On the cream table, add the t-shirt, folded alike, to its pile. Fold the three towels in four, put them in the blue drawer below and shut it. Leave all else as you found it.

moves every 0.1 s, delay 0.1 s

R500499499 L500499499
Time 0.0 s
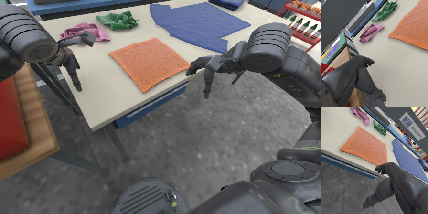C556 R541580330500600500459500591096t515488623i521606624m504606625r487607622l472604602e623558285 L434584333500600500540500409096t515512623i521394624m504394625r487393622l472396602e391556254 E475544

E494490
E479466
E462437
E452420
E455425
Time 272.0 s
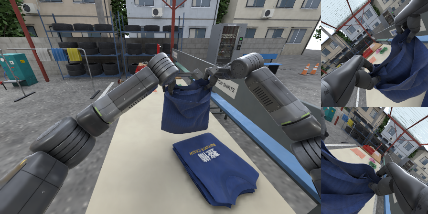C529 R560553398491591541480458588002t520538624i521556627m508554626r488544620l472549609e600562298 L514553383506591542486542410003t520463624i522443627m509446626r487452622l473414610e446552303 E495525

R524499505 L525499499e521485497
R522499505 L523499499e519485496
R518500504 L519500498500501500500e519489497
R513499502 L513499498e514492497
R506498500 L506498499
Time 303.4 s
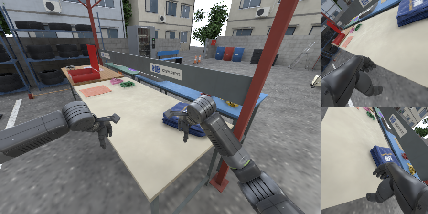C529 R527598362500600500492500600060t515509625i521584626m504584625r487584621l473586609e574600297 L440601356500600500508500400060t515490624i521416625m504416625r487416622l473414609e381561281 E495525

B506569414
B506568415
B505567416
B505567416
B505565418
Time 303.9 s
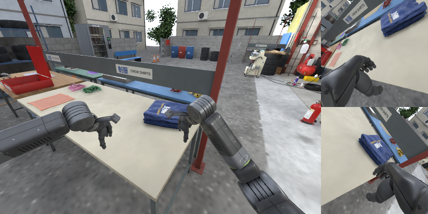C529 R527598362500600500492500600060t515509625i521584626m504584625r487584621l473586609e574600297 L440601356500600500508500400060t515490624i521416625m504416625r487416622l473414609e381561281 E495525

B505562421
B504560424
B504557429
B503555432
B503550437
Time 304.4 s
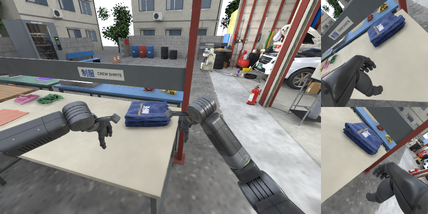C529 R527598362500600500492500600060t515509625i521584626m504584625r487584621l473586609e576600299 L440601356500600500508500400060t515490624i521416625m504416625r487416622l473414609e383561278 E495525

B502546442
B502542447
B502537453
B501532460
B501528466
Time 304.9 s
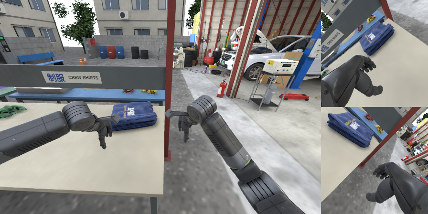C529 R527598362500600500492500600060t515509625i521584626m504584625r487584621l473586609e576600298 L440601355500600500508500400060t515490624i521416625m504416625r487416622l473414609e383561279 E495525

B501522473
B500516479
B500511486
B500506493
hold
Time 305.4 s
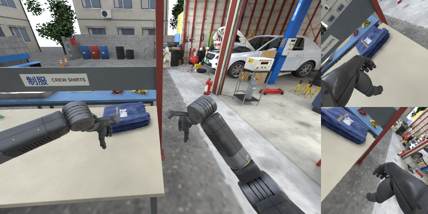C529 R528598362500600500492500600060t515509625i521584626m504584625r487584621l473586609e576600299 L440601355500600500508500400060t515490624i521416625m504416625r487416622l473414609e383561278 E495525

B500503501
B500506501
B500510500
B501513500
B501517500
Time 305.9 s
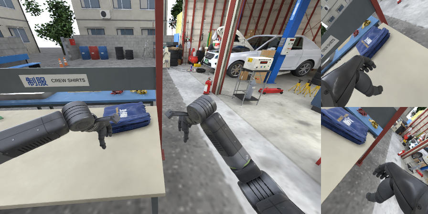C529 R527598362500600500492500600060t515509625i521584626m504584625r487584621l473586609e574600299 L440601355500600500508500400060t515490624i521416625m504416625r487416622l473414609e381561277 E495525

B501520500
B501522499
B501525500
B501528500
B502532500
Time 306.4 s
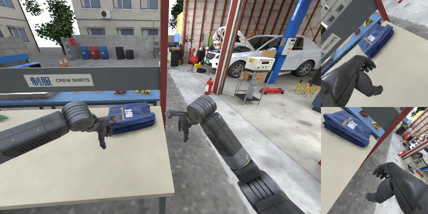C529 R527598362500600500492500600060t515509625i521584626m504584625r487584621l473586609e573600299 L440601355500600500508500400060t515490624i521416625m504416625r487416622l473414609e381561277 E495525

B502534500
B502537500
B502540500
B502542500
B502544500
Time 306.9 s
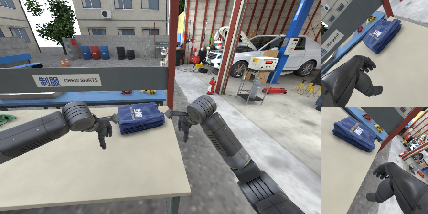C529 R527598362500600500492500600060t515509625i521584626m504584625r487584621l473586609e573600299 L440601355500600500508500400060t515490624i521416625m504416625r487416622l473414609e381561277 E495525

B502548500
B502550500
B502552500
B502554500
B503557500
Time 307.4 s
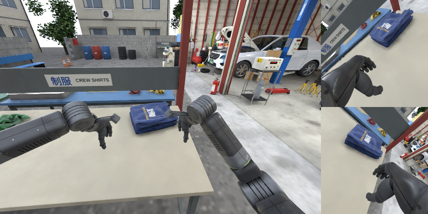C529 R527598362500600500492500600060t515509625i521584626m504584625r487584621l473586609e572600299 L440601355500600500508500400060t515490624i521416625m504416625r487416622l473414609e380561277 E495525

B503559500
B503560499
B503562499
B503563500
B503565500
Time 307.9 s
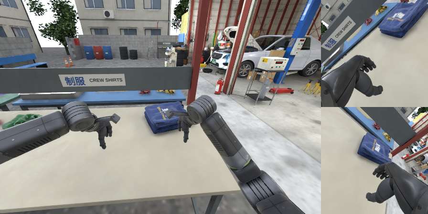C529 R527598362500600500492500600060t515509625i521584626m504584625r487584621l473586609e572600299 L440601355500600500508500400060t515490624i521416625m504416625r487416622l473414609e379561277 E495525

B503566500
B503568500
B503568500
B503569500
B504571500
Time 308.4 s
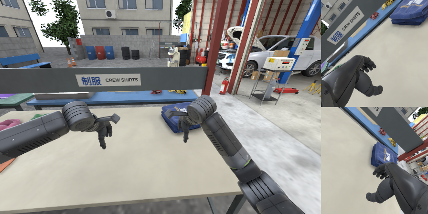C529 R527598362500600500492500600060t515509625i521584626m504584625r487584621l473586609e572600299 L440601355500600500508500400060t515490624i521416625m504416625r487416622l473414609e379561277 E495525

B504572500
B503571500
B503573500
B503572500
B504574499
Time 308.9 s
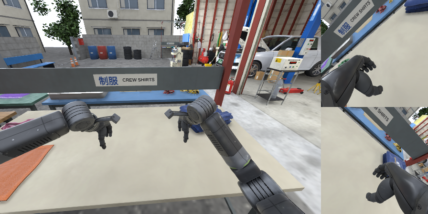C529 R527598362500600500492500600060t515509625i521584626m504584625r487584621l473586609e576600299 L440601355500600500508500400060t515490624i521416625m504416625r487416622l473414609e383561277 E495525

B504573499
B504573500
B503572500
B503572500
B503572500
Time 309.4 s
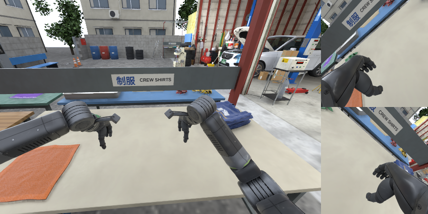C529 R527598362500600500492500600060t515509625i521584626m504584625r487584621l473586609e572600299 L440601355500600500508500400060t515490624i521416625m504416625r487416622l473414609e379561277 E495525

B503571500
B503569500
B503568500
B503568500
B503566500
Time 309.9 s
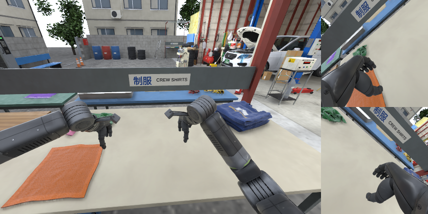C529 R527598362500600500492500600060t515509625i521584626m504584625r487584621l473586609e572600299 L440601355500600500508500400060t515490624i521416625m504416625r487416622l473414609e380561277 E495525

B503566500
B503563500
B503562499
B503561499
B503560500
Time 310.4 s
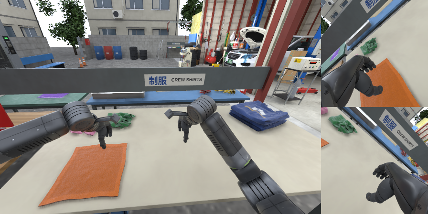C529 R527598362500600500492500600060t515509625i521584626m504584625r487584621l473586609e572600299 L440601355500600500508500400060t515490624i521416625m504416625r487416622l473414609e380561277 E495525

B503556500
B503554500
B503552500
B502550500
B502548500
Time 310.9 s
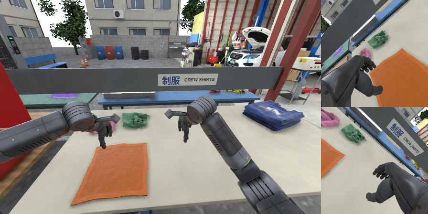C529 R527598362500600500492500600060t515509625i521584626m504584625r487584621l473586609e573600299 L440601355500600500508500400060t515490624i521416625m504416625r487416622l473414609e380561277 E495525

B502545500
B502542500
B502541500
B502538500
B502535500
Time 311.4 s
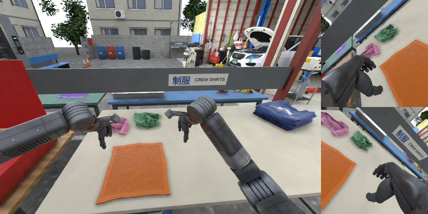C529 R527598362500600500492500600060t515509625i521584626m504584625r487584621l473586609e576600299 L440601355500600500508500400060t515490624i521416625m504416625r487416622l473414609e383561278 E495525

B501531500
B501528500
B501526500
B501523500
B501520500
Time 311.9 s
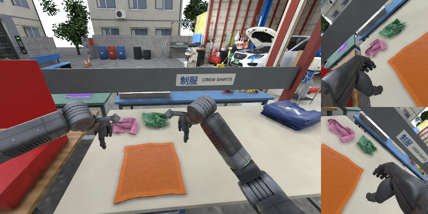C529 R527598362500600500492500600060t515509625i521584626m504584625r487584621l473586609e575600299 L440601355500600500508500400060t515490624i521416625m504416625r487416622l473414609e382561278 E495525

B501516500
B501514500
B500510500
B500507500
B500504500
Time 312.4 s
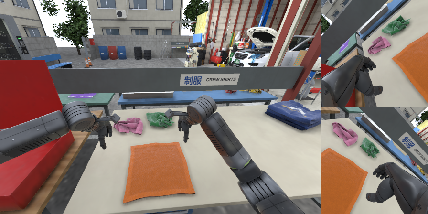C529 R527598362500600500492500600060t515509625i521584626m504584625r487584621l473586609e576600299 L440601355500600500508500400060t515490624i521416625m504416625r487416622l473414609e383561277 E495525

hold
hold
hold
E501507
E507528
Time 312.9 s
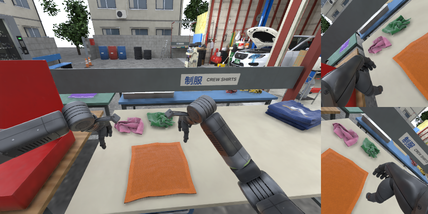C529 R527598362500600500492500600060t515509625i521584626m504584625r487584621l473586609e575600299 L440601355500600500508500400060t515490624i521416625m504416625r487416622l473414609e383561277 E495525

E514556
E519575
E518572
E512549
hold
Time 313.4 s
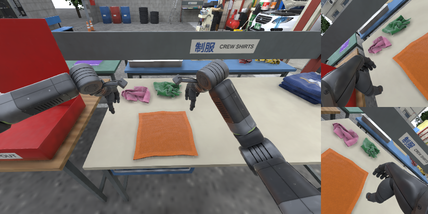C546 R537591362500600500499500600060t515509625i521584626m504584625r487584621l473586609e581593296 L449594362500600500500500400060t515490624i521416625m504416625r487416622l473414609e387554288 E499542

hold
hold
hold
hold
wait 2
Re513489501
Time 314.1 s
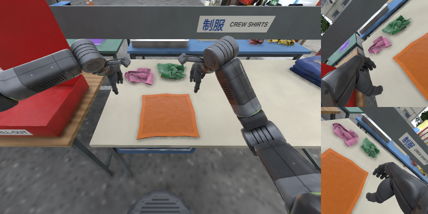C549 R539590362500600500500500600060t515509625i521584626m504584625r487584621l473586609e582592295 L451593363500600500499500400060t515490624i521416625m504416625r487416622l473414609e388553290 E500545

Re525478501
Re530472501
Re527471500
Re524470500
Re521468500
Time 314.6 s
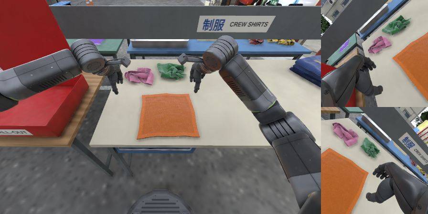C549 R539590362501600501500499600060t515509625i521584626m504584625r487584621l473586609e594579296 L451593363500600500499500400060t515490624i521416625m504416625r487416622l473414609e388553290 E500545

Re519468499
Re516467499
Re515466498
Re512468498
hold
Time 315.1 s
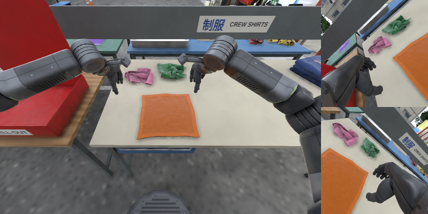C549 R539590362500600500501500600060t515509625i521584626m504584625r487584621l473586609e603562295 L451593363500600500499500400060t515490624i521416625m504416625r487416622l473414609e388553290 E500545

hold
hold
hold
R500503505t500504500i500498500m500496500r500497500l500497500 L506502504t500496500i500504500m500503500r500503500l500504500
R500507512t500505500i500496500m500495500r500495500l500495500 L513505510t500495500i500505500m500505500r500505500l500506500
R500514519499499500500t500505500m500495500r500495500l500495500 L520511517499499500500t500495500i500505500m500505500r500505500
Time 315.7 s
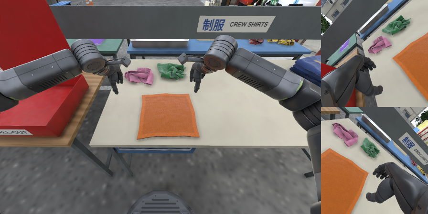C549 R539591364500600500500500600057t515511625i521583626m504582626r487583621l473584609e602561296 L452593364500600500499500400056t515489624i521418625m504417625r487417622l473416609e390554293 E500545

R501518524t500504500i500496500m500495500r500495500l500495500e489504507 L524514522t500495500i500505500m500505500r500505500l500504500
R500521526t500504500i500495500m500496500r500496500 L525518523t500501500i500500501m500501500r500504500
R500521525500500500500t500504499i500497499m500498499 L524519522500499500500t501489499i500505500m500503500l500502500
R499523522499499500500t501518497i499490499m500495499 L522521520t500499500i500502500
R500523520t500503500i500497500m500499500 L520521519500499500500t501490499i500507499m500503500
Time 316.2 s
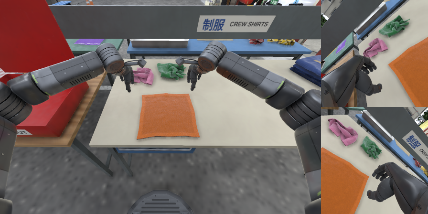C549 R539602376500600498499502600043t515518624i521577625m504576625r488576621l473578609e595565299 L464602375500600498501498400043t515481624i521424626m504423625r487424622l473421609e404558302 E500545

R500525519t500497500i500501500 L518524518499499500500t499503501i500499500m500501500
R499526519500499500500t500491501i500504500 L517524517
R499527517499499500500m500501500 L515525516e525509509
R499527516 L514525515500500500500i500499500
R499529514499500500500 L512527514499499500500
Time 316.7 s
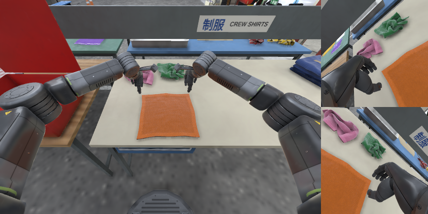C549 R538616386500600496498504600043t515518624i521576625m504575625r488576621l473578609e588570301 L473616385500600497502497400043t515482625i521424625m504424625r487424622l473422609e417563307 E500545

R500529512498500500500 L511530512498499500500
R500525509498500500500 L507526509498500500500
R499518506499500500500 L504519506
R499509502 L502508502500500500500
L501502499
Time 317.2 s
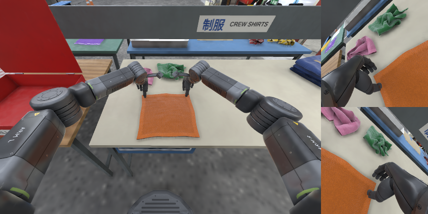C549 R538629392500600493498507600043t515518624i521576625m504576625r488576621l473578609e581575303 L478629390500600493502493400043t515482625i521424625m504424625r487424622l473422609e427569308 E500545

hold
hold
hold
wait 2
R498498499 L499498499
L498498499
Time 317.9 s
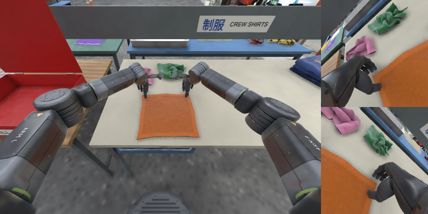C549 R538629392500600493498507600043t515518624i521576625m504576625r488576621l473578609e581575303 L478629390500600493502493400043t515482625i521424625m504424625r487424622l473422609e427569308 E500545

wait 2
L500499499
hold
R500500499 L500501499
R500503499 L500503499
R500507499 L500507499
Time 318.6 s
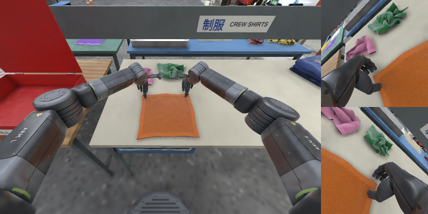C549 R538629392500600493498507600043t515518624i521576625m504576625r488576621l473578609e580575303 L477629390500600493502493400043t515482625i521424625m504424625r487424622l473422609e427570308 E500545

R500510499e496501501 L500510499
R500510499 L500510499
R500508499 L500508498
R500506498 L500505498
L499502499
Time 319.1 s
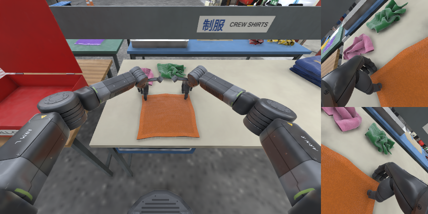C549 R538634392500600493498507600043t515518624i521576625m504576625r488576621l473578609e579576303 L478634390500600493502493400043t515482625i521424625m504424625r487424622l473422609e428572308 E500545

hold
R500501499
Lt500500499
Rt500503500i500498500m500498500r500497500l500498500 Lt500496499i500502500m500503500r500503500l500503500
R500501497t500505500i500496500m500495500r500495500l500496500 L500501497t500494500i500505500m500505500r500505500l500506500
R500501496r500495500l500495500 L500501496t500495500r500505500
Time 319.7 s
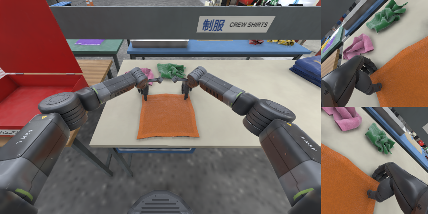C549 R538634392500600494498506600040t515520624i521575625m504574625r488574621l473577609e579576303 L478634391500600494502494400039t515480624i521426625m504427625r487426622l472424609e428572308 E500545

R500501495t500504500i500496500m500495500r500495500l500495500 L499501495499500500500t500496500i500505500m500505500r500505500l500505500
R500501495t500504500i500496500m500495500r500495500l500495500 L499501495t500496500i500505500m500505500r500505500l500505500
R501501495r500495500l500495500 L500501495t500496500i500505500m500505500r500505500l500505500
R501501495t500503500i500496500m500495500r500495500l500495500 L500501495t500496500i500505500m500505500r500505500l500505500
R500501495t500503500i500496500m500495500r500495500l500495500 L499501495t500496500i500505500m500505500r500505500l500505500
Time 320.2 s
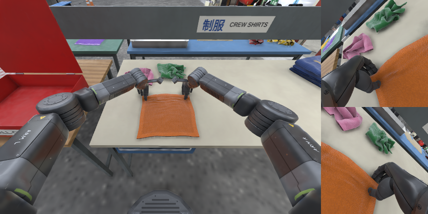C549 R538635391500600494498506600029t515525624i521570625m504567625r488567621l472569609e581577303 L478635389500600493502493400026t515474624i521432625m504434625r487433622l472432609e427572308 E500545

R500502495t500503500m500495500r500495500l500495500 L499501495t500496500i500505500m500505500r500505500l500505500
R500502495t500503500i500496500m500495500r500495500l500495500 L499501496t500496500i500505500m500505500r500505500l500505500
R500502495t500503500i500496500m500495500r500495500l500495500 L499501496t500496500i500505500m500505500r500505500l500505500
R501502495t500503500m500495500r500495500l500495500 L499502495t500496500i500505500m500505500r500505500l500505500
R501502495t500503500i500496500m500495500r500495500l500495500 L499502495t500496500i500505500m500505500r500506500l500505500
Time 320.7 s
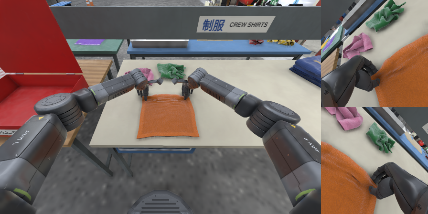C549 R538635389500600494497506600016t515531624i521564625m504559625r488558622l472561609e582577302 L478635388501600493502493400012t515468624i521440626m504442625r487442622l472440609e425572307 E500545

R501502495t500503501i500496501m500495500r500495500l500494500 L499502495t500496500i500506500m500505500r500506500l500505500
R500502495m500495500r500495500l500494500 L499502495t500496500i500506500m500505500r500506500l500505500
R500502495t500503501i500495500m500494500r500495500l500494500 L499502495t500495500i500507500m500506500r500506500l501505500
R500503495t500505500i500492499m500494499r500495500l501494500 Lt500494500i500508499m500506500r500506500l501505500
Rt500505500m500494499r500495500 L500503496t500493499i500509498m500507499l501505500
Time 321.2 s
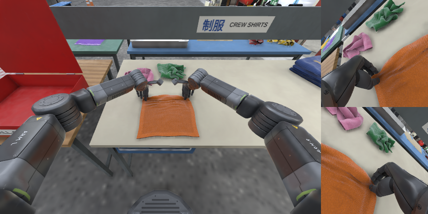C549 R538635388500600494497506600005t515536625i521559626m504553626r487551622l472552610e584577302 L478634386500600493502493400004t514466625i521445627m504448627r487451622l472448609e424573307 E500545

Rt500505500i500493500m500494499 Lt501487497i499510497m500505498l500503500
Rt500501500i500493499 L499503498t504469487i498519492m501510494
Ri500491498l500499500 Lt507454475i496527487m502514491
Rt500505499m500496498 Lt508451471i498529485m502516491
Rt502522492i499487495m501493496
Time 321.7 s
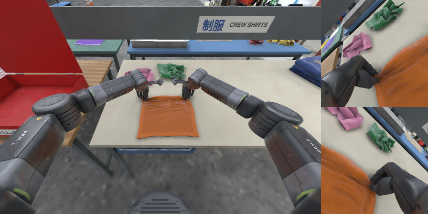C549 R538634388500600494497506600002t515535625i522554626m504550627r487547622l473549610e584577302 L478635386500600493502493400000t514464625i521448626m502450626r487453622l472451609e424573307 E500545

Rt505538482i498479490m501489493 Lm503515492
R501500497t507548471i497473486m502485491 L499499498
R501494497t507546472 L499493497501500500500t507452471i496529485m503516491e495494501
R502484495501500500500 L499484494502500500500
R501474492503500500500 L499474491503500500500
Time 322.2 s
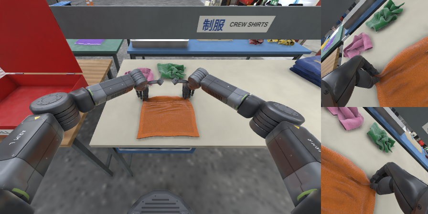C549 R538632386500600493497507600000t515541624i521554626m503549626r487547622l473549609e585576300 L478632385500600494502494400000t515464625i522449626m503450627r487453622l472451609e422570306 E500545

R501470488504500500500t507543473i497471485 L500470488503500500500t507451471
R501471486503500500500m503485491 L500471487503500500500
R500474486503500500500t507543473 L500475486503500500500
R500478486503500500500t507543473e513490496 L500478485503500500500t507451471
R500481483503500500500 L499480483503500501500
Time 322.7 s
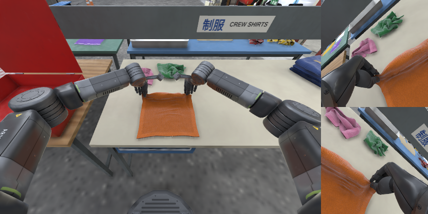C549 R538619381500600500498500600000t515542624i522555627m503549626r487547622l473549609e594572298 L478618379500600500502500400000t515464625i522448626m502450626r487453622l472451609e415565305 E500545

R500481479504500500500 L500481480504500501500
R500482476505500500500 L500483476505500500500e485492495
R501483474506500500500 L500484473506500500500
R501485472506500500500 L500486471506500500500
R501488470506500500500 L500487470506501500500
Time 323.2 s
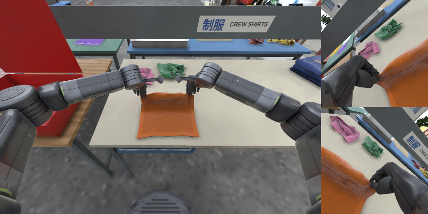C549 R538610369500600510498490599000t515542624i522555627m503549626r487547622l473549609e603570293 L478610367500600510503510401000t515463625i522448626m502450626r487453622l472451609e407562303 E500545

R501491470505500500500 L500490470506500500500
R501494471505500500500 L500494471506500500500
R501498472506500500500 L500499471506500501500e492502495
R501502472507500500500 L500503471506500501500e492503495
R500506470507499500500 L501506471507500500500e496506496
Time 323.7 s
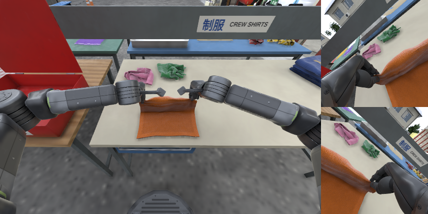C549 R539608355500598521498479598000t515543624i522554627m503549626r487547622l473549609e611572285 L478608353499598521502521402000t515463625i522448626m502450626r487453622l472451609e401563300 E500545

R501509470507499501500 L501509471507500500500
R501513471507500501500e511509484 L501512471508500500500
R501515472508500500500 L501515472508500501500
R500516474508500500500 L501516474507500501500
R500517476507500500500 L500517476507500500500
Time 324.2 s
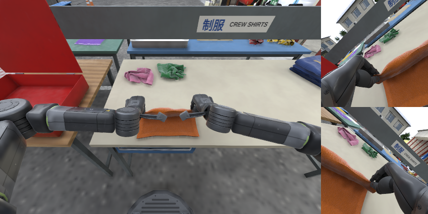C549 R539614341499594535498465594000t515543624i522554627m503549626r487547622l473549609e616578277 L478614339499594534502534406000t515463625i522447626m502450626r487453622l472451609e400571298 E500545

R500518478507500500500 L500518479507500500500
R500519480507500500500 L500520480507500500500
R500521482507500500500 L500521482507500501500e505517497
R500524483506500500500 L500524483507501501500e505517496
R500523486505500500500 L500522486506501500500e505517495
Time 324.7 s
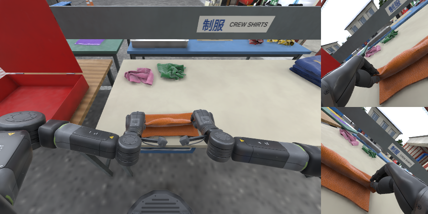C549 R539625332499589546498454589000t515543623i522555627m503549626r487547622l473549609e617586269 L479625330499589546502546411000t516462625i522447627m502450626r487453622l472451609e402580296 E500545

R500519489505500500500 L500519490504500500500e504515496
R499512493 L500512494503500500500
hold
L499501499
hold
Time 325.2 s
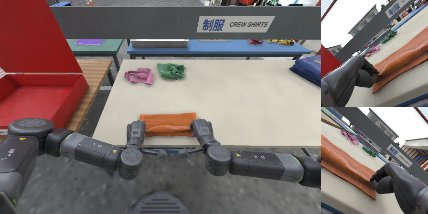C549 R539631329499587550498450587000t515544623i522555627m503549626r487547622l473549609e617590267 L479631327499587550501550413000t516462625i522447627m502450626r487453622l472451609e403585294 E500545

hold
Li495531484
R500499500
R500500501 L500500500
hold
hold
L499499500
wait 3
R500499499499500500500t505535479i497475488m502489493r500503501l499503501 L500500499499500500500t505459477i496526487m503511493r500497500l499497501
R500499498497500500500t502510495i499496497m501507499r499513502l496514502 L500500498497500500500t501484493i498505497m501494499r499485502l497488502
